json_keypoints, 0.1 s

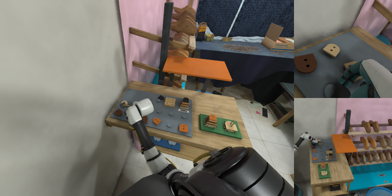R 508 -218 28, 13 24 -96, 89 -45 1, 35, tips 15 23 124, 24 72 125, 6 72 125, -10 40 65, -21 39 58. Base. Head -31 44. Camera 61 -46 624, 62 -38 -69, -52 -85 0
{"arm": {"points": [492.1, -246.4, 143.3, 483.1, -205.5, 27.6, 532.0, -230.1, 28.0], "thumb": [15.3, 22.7, 124.3], "index": [23.5, 72.3, 125.5], "middle": [6.5, 72.4, 125.2], "ring": [-10.2, 40.0, 64.7], "little": [-21.4, 39.2, 58.3]}, "base": [0.0, 0.0, 0.000], "head": [-0.549, 0.760]}

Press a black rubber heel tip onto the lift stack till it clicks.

{"arm": {"points": [492.1, -246.4, 143.3, 490.1, -209.0, 27.6, 525.0, -226.6, 28.0], "thumb": [15.3, 33.7, 122.3], "index": [23.5, 65.3, 124.5], "middle": [6.5, 65.4, 123.2], "ring": [-10.2, 40.0, 61.7], "little": [-20.4, 40.2, 55.3]}, "base": [0.0, 0.0, 0.001]}
